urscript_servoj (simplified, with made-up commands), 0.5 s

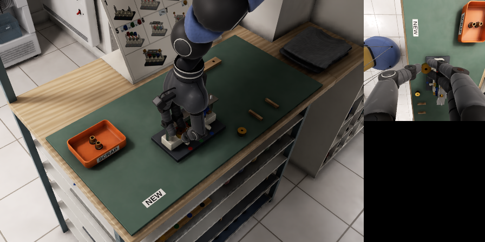R joints 134 4 -128 111 -45 27 -157, 664 88 151, 5 -1 -100, 99 -16 5, 11, tips 0 -17 176, 15 16 178, -15 17 178. Torso joints 605. Base. Camera 298 534 785, 44 -54 -72, -75 -66 4
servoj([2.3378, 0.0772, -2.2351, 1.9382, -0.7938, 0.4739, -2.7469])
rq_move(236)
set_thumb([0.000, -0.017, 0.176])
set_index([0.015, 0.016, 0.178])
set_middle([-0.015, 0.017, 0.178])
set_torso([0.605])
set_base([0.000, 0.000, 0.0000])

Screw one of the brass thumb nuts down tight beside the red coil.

servoj([2.3142, 0.0822, -2.2994, 1.8355, -0.8013, 0.5002, -2.8589])
rq_move(254)
set_thumb([0.000, 0.001, 0.168])
set_index([0.015, 0.002, 0.172])
set_middle([-0.015, 0.004, 0.172])
set_base([0.000, 0.000, -0.0001])
